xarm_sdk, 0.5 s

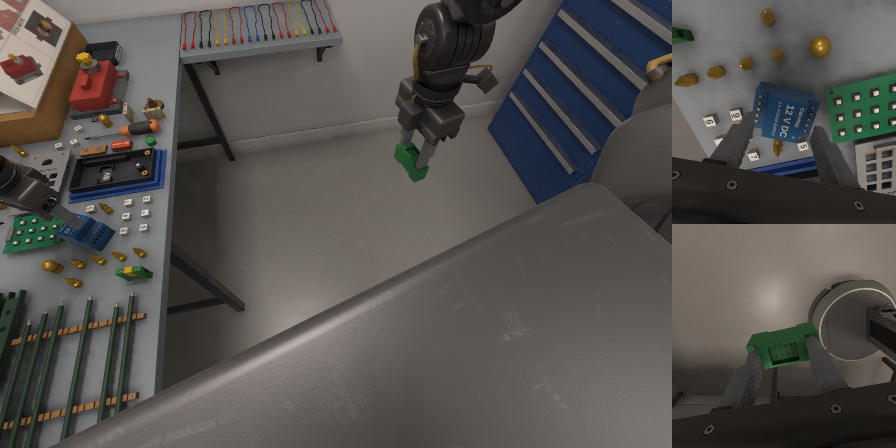R 389 -330 978, 0 -1 -100, -100 0 0, 47. L 617 343 879, 0 0 -100, 66 75 0, 59. Base. Camera 109 -29 1390, 43 -21 -88, -44 -90 0
right.set_servo_cartesian([389.2, -329.9, 977.6, 180.0, -0.4, -90.3])
right.set_gripper_position(362)
left.set_servo_cartesian([617.4, 342.8, 879.3, -179.8, -0.1, 138.5])
left.set_gripper_position(457)
base.move(0.0, 0.0, 0.0)

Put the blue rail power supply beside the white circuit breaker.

right.set_servo_cartesian([389.1, -329.8, 977.8, 180.0, -0.4, -90.3])
right.set_gripper_position(263)
left.set_servo_cartesian([617.9, 341.9, 848.8, -180.4, 0.2, 138.5])
